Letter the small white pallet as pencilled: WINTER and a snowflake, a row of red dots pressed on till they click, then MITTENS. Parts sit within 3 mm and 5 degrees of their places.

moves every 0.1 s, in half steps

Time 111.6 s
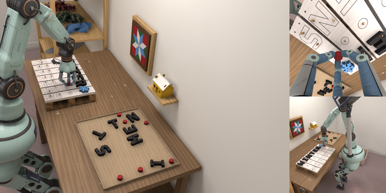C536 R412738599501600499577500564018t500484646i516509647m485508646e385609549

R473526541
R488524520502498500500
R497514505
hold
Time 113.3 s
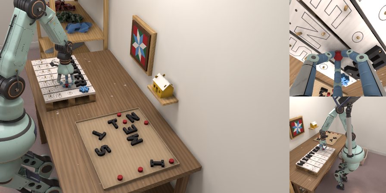C536 R408746605500600500575500566019t500484646i516509647m485508646e388613558

Rt500498500i502501500m498501500
Rt500496500i504502500m497502500
Rt500494500i505503500m495503500
hold
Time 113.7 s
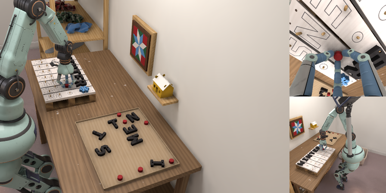C536 R408746605500600500575500566027t500479647i520511647m482510646e388613558

Ri502501500m497502500
hold
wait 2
R500494500
R500482500
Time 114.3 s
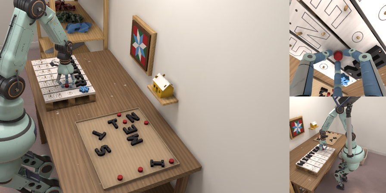C536 R408745605500600500575500566032t500476647i522512647m479512646e388612557

R503468496
R508458489
R525456470
R546466446
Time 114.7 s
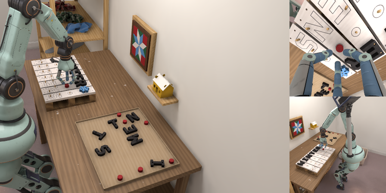C536 R411737602500600500575500566032t500476647i522512647m479512646e385609550

R565482426
R575494414
R583500407500500500500
R581504407
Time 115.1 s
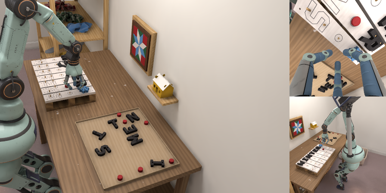C536 R427735583500600501575500566032t500476647i522512647m479512646e385607542

R581508407
R584512403
R583514405
R583516405
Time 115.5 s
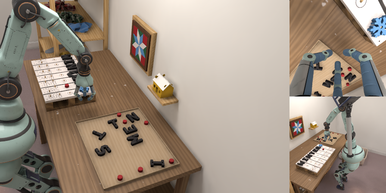C536 R445737562499600501575500566032t500476647i522512647m479512646e391609540

R583516407
R583518405
R584518403
R583518407
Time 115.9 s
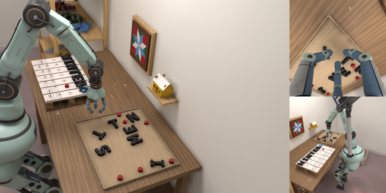C536 R463740542499600501575500566032t500476647i522512647m479512646e404614536

R584518403
R584518403
R583518407
R583518405498498498500
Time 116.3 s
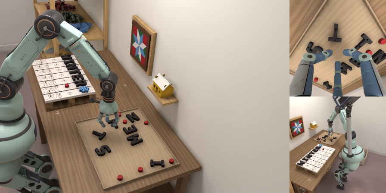C536 R481744520499600501575500566032t500476647i522512647m479512646e418622528

R583518405
R583518407
R581518407
R581518407
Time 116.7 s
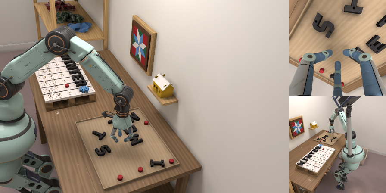C536 R499748499499600500575500566032t500476647i522512647m479512646e431634518

R583520405
R581522409
R575524414
R564526430
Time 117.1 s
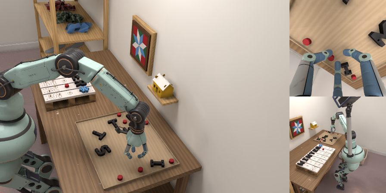C536 R516752479499600500575500566032t500476647i522512647m479512646e442653506

R545526450
R524526472
R511518488
R505508497
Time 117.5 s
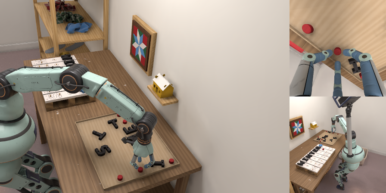C536 R523757471500600500575500566032t500476647i522512647m479512646e446665501

hold
hold
R500512502
R500522502
